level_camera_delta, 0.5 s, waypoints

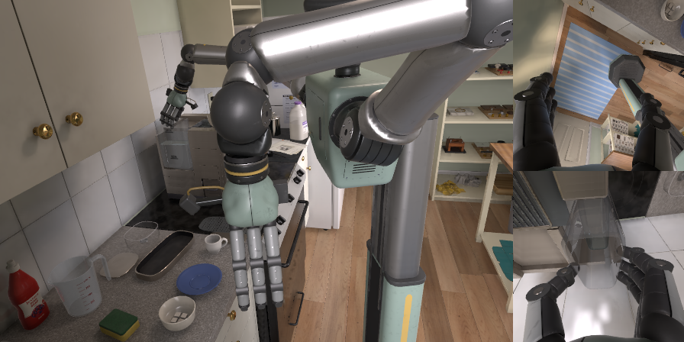R -408 393 1499, -43 89 15, -33 0 -95, 56, tips 0 -38 145, 23 35 147, 0 35 147, -23 35 147. L -29 344 432, 0 100 0, -7 0 100, 126, tips 0 76 145, 23 -74 147, 0 -74 147, -23 -74 147. Base. Camera 790, -3 41 91, 100 9 0

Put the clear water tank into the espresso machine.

R508521519500500500485t500534490i500480496m500479496r500481496 L501500500500500500500 B500500500
